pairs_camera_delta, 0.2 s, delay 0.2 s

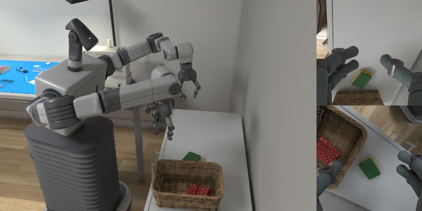R 23 101 1178, 2 86 51, -47 -44 77, 84, tips 0 -51 145, 12 50 147, -12 50 147. L 159 -49 1462, 14 90 42, 99 -10 -11, 32, tips 0 25 145, 12 -24 147, -12 -24 147. Camera 926, -3 -86 -51

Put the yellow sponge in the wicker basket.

R: position x=+85 y=+32 z=+61 rotation rx=-0.5 ry=-16.6 rz=-10.1 grip=+1 thumb thumb_x=+0 thumb_y=+0 thumb_z=+0 index index_x=+0 index_y=+0 index_z=+0 middle middle_x=+0 middle_y=+0 middle_z=+0 | L: position x=+2 y=-17 z=+20 rotation rx=+0.6 ry=-2.0 rz=+0.2 grip=+1 thumb thumb_x=+0 thumb_y=+0 thumb_z=+0 index index_x=+0 index_y=+0 index_z=+0 middle middle_x=+0 middle_y=+0 middle_z=+0
